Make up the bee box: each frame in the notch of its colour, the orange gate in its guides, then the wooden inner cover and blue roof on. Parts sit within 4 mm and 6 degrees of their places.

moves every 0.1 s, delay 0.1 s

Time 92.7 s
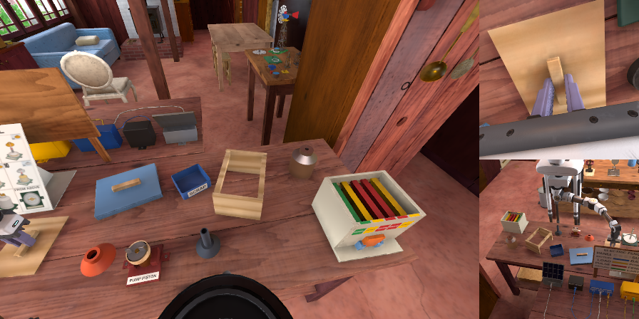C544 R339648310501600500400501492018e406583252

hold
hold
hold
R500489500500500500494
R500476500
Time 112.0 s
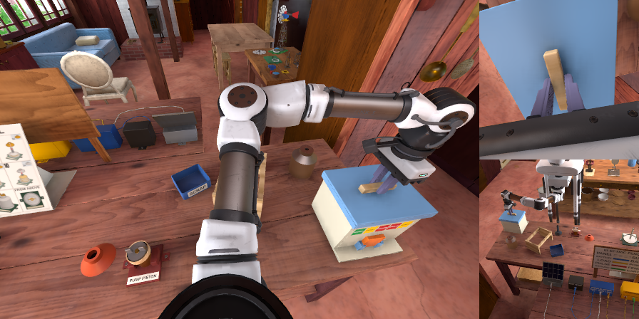C544 R591604328500600500486500599019e502549334

R500509500500500500520
hold
hold
R499500500
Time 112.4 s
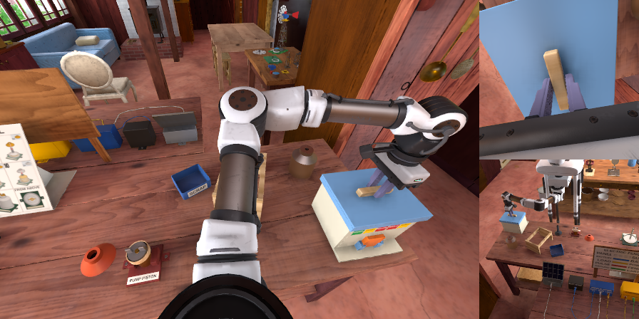C544 R591608328500600500486500599029e502551334

hold
hold
hold
R500486500e500488496
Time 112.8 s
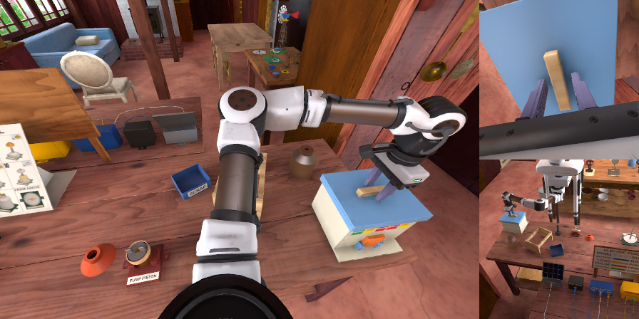C544 R591608328500600500486500599039e502551334

R500470500
R500457499
R501453499
R501458500
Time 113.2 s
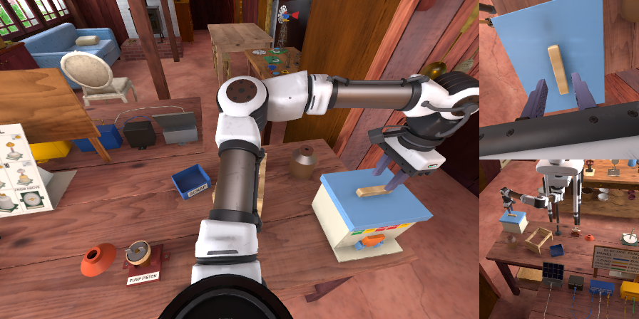C544 R591594328500600500487500599039e502545333

R500469500e505498499
R500483500e504503501
Re502503501
hold
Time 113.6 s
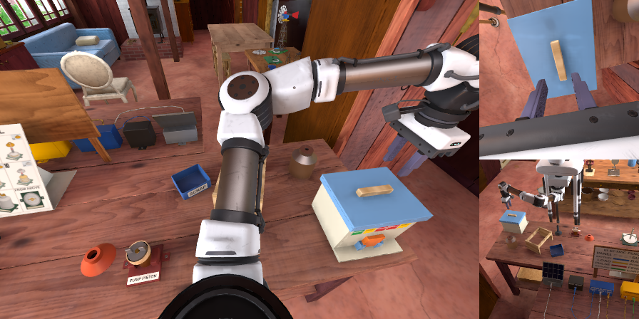C544 R591583328500600500486500599039e504543331

hold
hold
hold
hold
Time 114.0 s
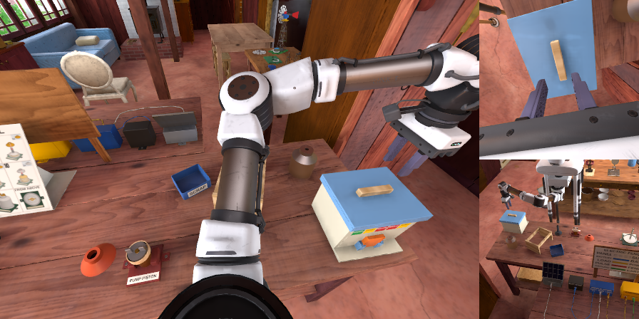C544 R591583328500600500486500599039e504543331

hold
hold
hold
hold
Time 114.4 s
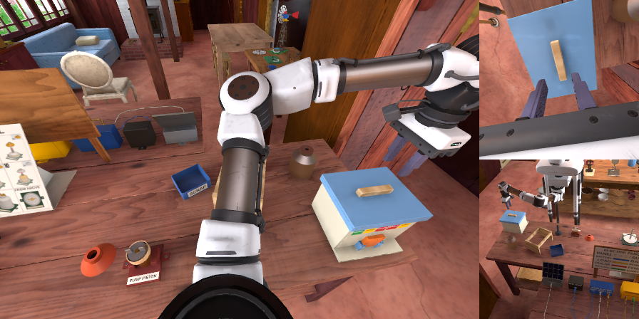C544 R591583328500600500486500599039e504543331

done
